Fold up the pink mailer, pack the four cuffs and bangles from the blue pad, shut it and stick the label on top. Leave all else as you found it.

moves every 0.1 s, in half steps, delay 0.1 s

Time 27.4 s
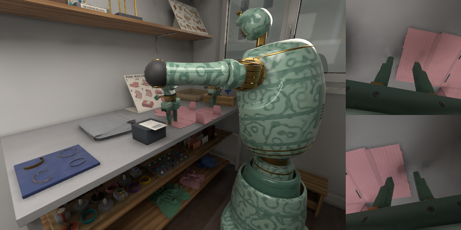C517 R574579556493599492565511575040e647504573 L498580466507599508565490575040e486507392

R490520489 L508520512
R489508486 L513508514
R486504480 L516502515
R486504485 L511502513
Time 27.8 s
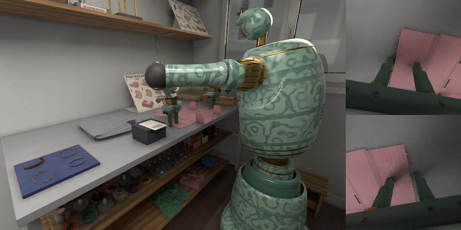C517 R572582554493600493565510575041e643505573 L500584469507599507565490575040e486509396

R490502489 L507500510
R491496491 L506494508
R491488491 L507486505
R492476488494500505500 L510474506506500495500
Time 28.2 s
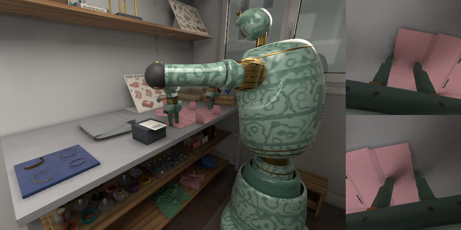C517 R570582553495600494565508575043e641505573 L500583470506600506565491575042e485509398

R493470486491500509500 L511470508510500493500
R492480488 L512480510
hold
hold
